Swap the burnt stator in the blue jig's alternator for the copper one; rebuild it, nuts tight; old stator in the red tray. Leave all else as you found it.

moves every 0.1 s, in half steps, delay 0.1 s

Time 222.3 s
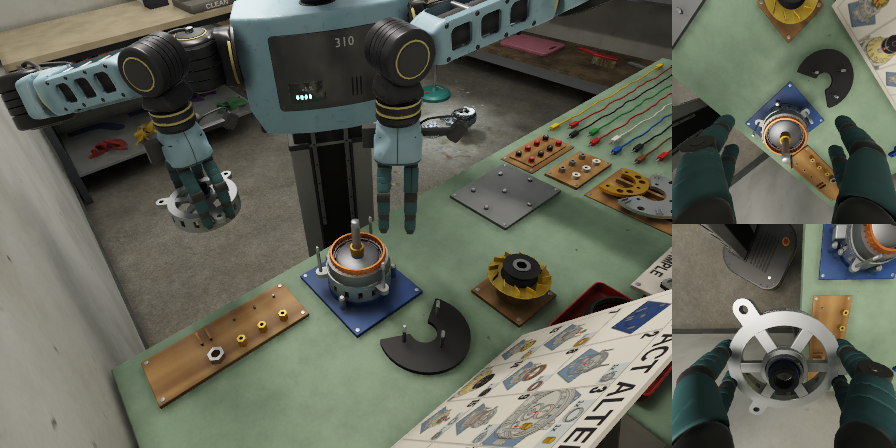C541 R442603387500600501559501419101t519442632i519559632m481559632r481441632e373567412 L521602378500600499499499400096t519558634i519446634m481445635r481555635e587539418

R653496483i502452499m502453499r502543500 L666484496502416499500t500502499i500499499m500498499r500502499
R655496482i502452499m502453499r502543500e632492386 L660484498502420499500t500489501i500518501m500517501r500482501
R656496484i502452499m502453499r502543500e635468407 L644486498502428499500t500509497i500484496m500485496r500515496
R655498482i502452499m502453499r502543500e638462424 L620490499502442499500m500486496
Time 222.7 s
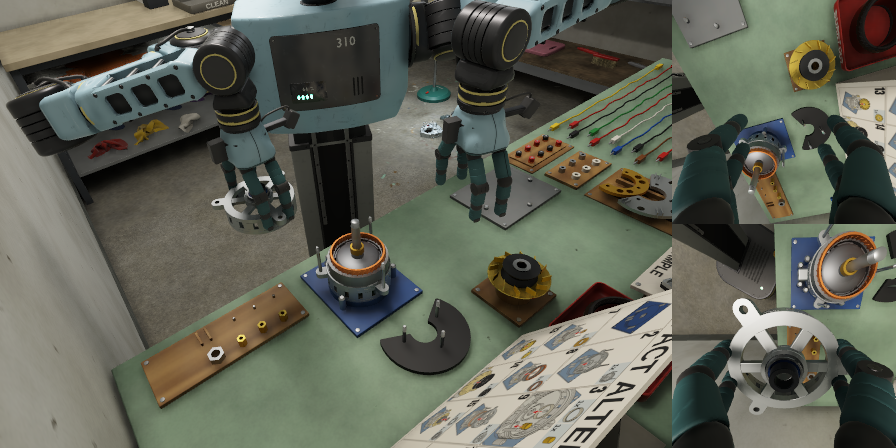C541 R466603384499600501559501419101t519442632i519559632m481559632r481441632e393566392 L547599377499600500542500409082t519552634i519454635m481453636r481546635e601543432

R655498482i502452499m502453499r502543500e642466439 L588492500500456497500
R652498482i502452499m502453499r502543500 L554496501m500493497
R633506483i502452499m502453499r502543500 L527498502500486497500
R597526489i502452499m502453499r502543500 L508498501r500501499
